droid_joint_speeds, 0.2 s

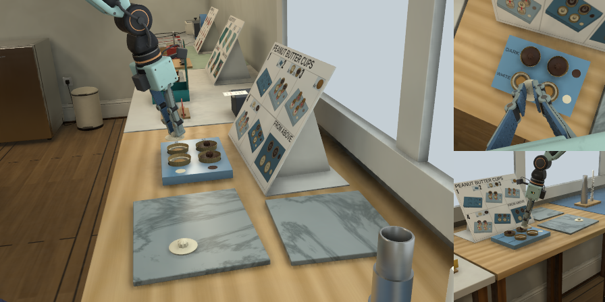R joints -41 27 -26 108 19 32 -11, 544 172 100, 28 7 -96, 24 -97 0, 16. Torso joints 321. Camera 149 -833 436, 44 82 -36, 87 -49 -5

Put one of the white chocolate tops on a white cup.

[-0.17, 0.22, -0.09, -0.28, 0.15, 0.11, -0.04, 0.91, -0.001]
